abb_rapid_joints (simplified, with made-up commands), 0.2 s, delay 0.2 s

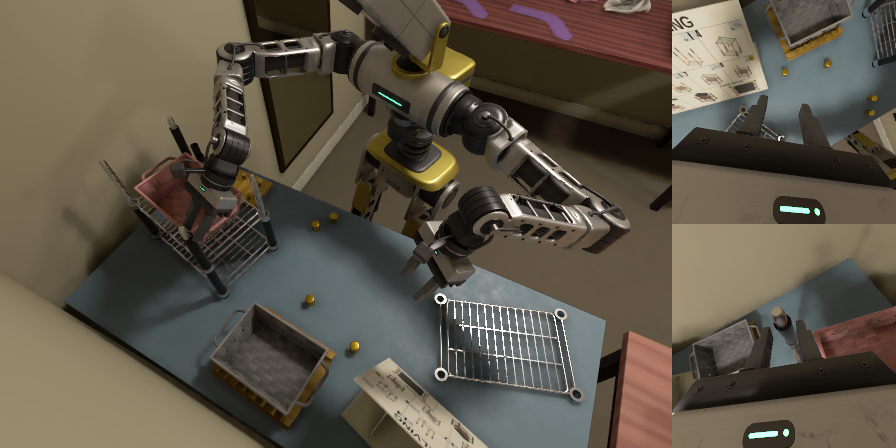R joints 101 22 -97 80 60 -67 66, 650 -90 310, 71 -1 -71, -1 -100 0, 34. L joints 68 79 -43 116 93 -91 11, 418 334 329, 38 -17 -91, -43 -91 -1, 44. Torso joints 454. Base. Camera 733 463 986, -38 -42 -82, -71 70 -2
T_ROB_R: MoveAbsJ [100.7,22.5,-96.8,79.8,60.0,-66.9,65.9], v10, fine, tool0;
T_ROB_R: g_MoveTo 33.5;
T_ROB_L: MoveAbsJ [68.5,79.2,-43.1,116.3,92.9,-90.8,10.8], v10, fine, tool0;
T_ROB_L: g_MoveTo 44.2;
Set_torso [454.0];
Set_base [0.0,0.0,0.0];

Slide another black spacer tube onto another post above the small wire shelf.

T_ROB_R: MoveAbsJ [106.4,32.5,-91.8,90.1,67.2,-72.8,69.6], v300, fine, tool0;
T_ROB_L: MoveAbsJ [68.3,79.3,-43.2,116.4,92.8,-90.6,10.8], v10, fine, tool0;
Set_torso [455.2];
Set_base [0.0,-0.1,0.0];
